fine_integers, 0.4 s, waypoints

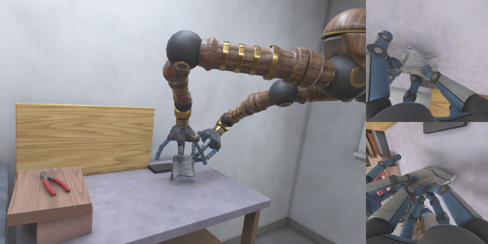R 695 244 1013, -5 73 -68, -71 -50 -50, 1, tips 0 -9 180, 10 -1 180, -2 11 179, -14 4 179. L 687 337 1012, 9 -14 -99, -75 64 -16, 0, tips 0 0 179, 116 0 177, -1 -19 181, -115 0 177. Camera -236 1004 1385, 80 -57 -16, -56 -82 11
69528,24433,101305,-21879,8825,4463,117,0,-934,17998,986,-109,17966,-223,1143,17946,-1354,383,17921,68709,33703,101250,-12991,28246,-2522,0,0,-48,17885,11598,-1,17659,-106,-1854,18107,-11524,2,17699

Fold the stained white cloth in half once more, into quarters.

65637,24282,97966,-21869,8806,4566,0,0,2329,15595,-3387,19,14295,-35,-3138,14277,2984,-36,14353,64781,33627,97939,-12997,28279,-2511,0,0,-3166,15700,11567,0,17672,-23,2840,14309,-11582,2,17716
